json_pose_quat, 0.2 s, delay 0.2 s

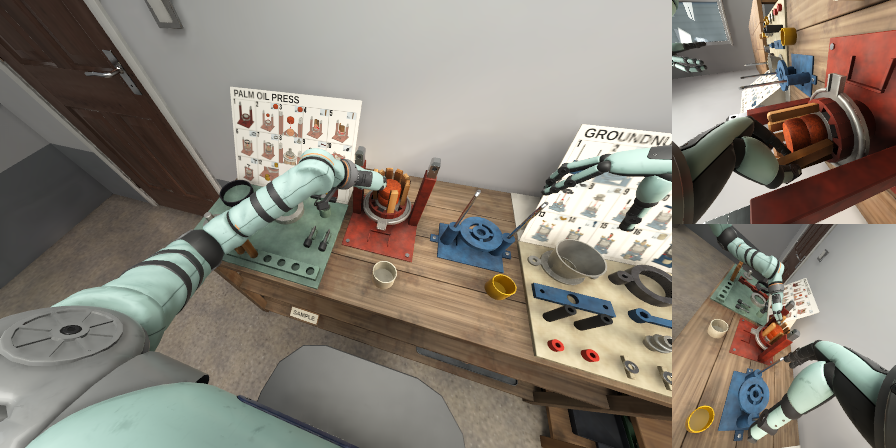R 466 -254 293, -1 0 -100, 50 87 0, 81, tips 13 -10 103, 18 89 104, 3 90 105. L 588 78 148, 77 -4 -64, 0 100 -6, 6, tips 14 -27 104, 13 -53 105, 6 -38 53. Base. Head 18 46. Camera 150 24 569, 54 21 -81, 30 -95 -5
{"right": {"position": [0.466, -0.254, 0.293], "rotation": [0.003, -0.260, -0.966, 0.000], "gripper": 0.081, "thumb": [0.013, -0.010, 0.103], "index": [0.018, 0.089, 0.104], "middle": [0.003, 0.090, 0.105]}, "left": {"position": [0.588, 0.078, 0.148], "rotation": [0.424, -0.014, 0.905, -0.027], "gripper": 0.006, "thumb": [0.014, -0.027, 0.104], "index": [0.013, -0.053, 0.105], "middle": [0.006, -0.038, 0.053]}, "base": [0.000, 0.000, 0.000], "head": [0.313, 0.802]}

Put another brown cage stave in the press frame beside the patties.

{"left": {"position": [0.586, 0.077, 0.151], "gripper": 0.009, "thumb": [0.013, -0.024, 0.104], "index": [0.013, -0.054, 0.105], "middle": [0.006, -0.037, 0.060]}, "head": [0.311, 0.802]}
